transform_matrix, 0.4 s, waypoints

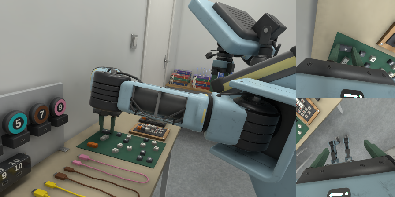R 331 -156 233, 0 0 -100, 0 -100 0, 110. L 625 220 18, 0 0 -100, -80 -59 0, 36. Base. Camera -35 717 398, 64 -72 -27, -73 -68 10
right matrix: 1.000 0.000 0.000 0.331 0.000 -1.000 0.000 -0.156 0.000 0.000 -1.000 0.233; gripper: 0.110
left matrix: 0.595 -0.804 -0.001 0.625 -0.804 -0.595 0.001 0.220 -0.001 0.000 -1.000 0.018; gripper: 0.036
base: 0.000 0.000 0.000

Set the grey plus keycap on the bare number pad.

left matrix: 0.597 -0.803 0.003 0.606 -0.803 -0.597 0.000 0.180 0.001 -0.003 -1.000 0.050; gripper: 0.000
base: 0.000 -0.001 0.000
